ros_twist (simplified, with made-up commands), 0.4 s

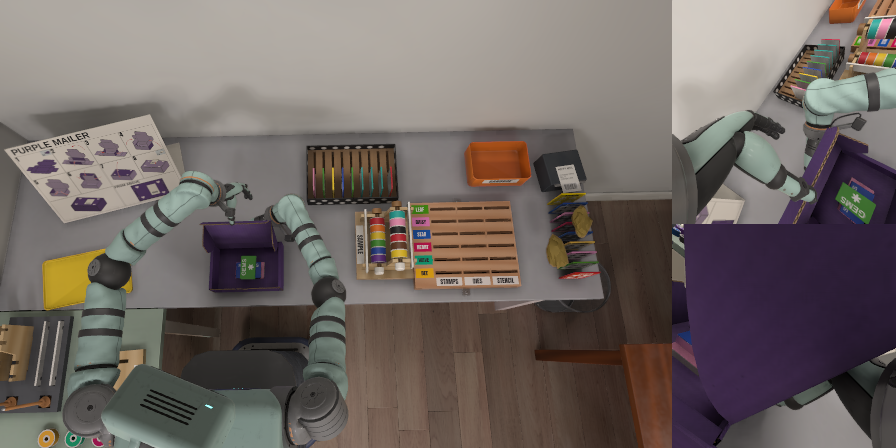R 523 -14 851, -20 23 -95, -2 97 24, 25, tips 12 20 104, 17 58 105, 4 59 105. L 545 -18 1074, -36 -7 -93, -87 38 31, 81, tips 13 7 104, 18 -86 105, 4 -86 105. Base. Camera 177 -280 2206, 27 0 -96, -2 -100 -1

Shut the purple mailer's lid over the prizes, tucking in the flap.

right_twist: {linear: {x: 0.000, y: 0.000, z: 0.000}, angular: {x: 0.00, y: 0.00, z: 0.00}}
right_gripper: {position: 0.026}
right_thumb: {thumb_x: 0.000, thumb_y: 0.000, thumb_z: 0.000}
right_index: {index_x: 0.000, index_y: 0.000, index_z: 0.000}
right_middle: {middle_x: 0.000, middle_y: 0.000, middle_z: 0.000}
left_twist: {linear: {x: 0.025, y: 0.002, z: -0.031}, angular: {x: 0.00, y: 0.00, z: 0.00}}
left_gripper: {position: 0.081}
left_thumb: {thumb_x: 0.000, thumb_y: 0.000, thumb_z: 0.000}
left_index: {index_x: 0.000, index_y: 0.000, index_z: 0.000}
left_middle: {middle_x: 0.000, middle_y: 0.000, middle_z: 0.000}
cmd_vel: {linear: {x: 0.000, y: 0.000}, angular: {z: 0.000}}
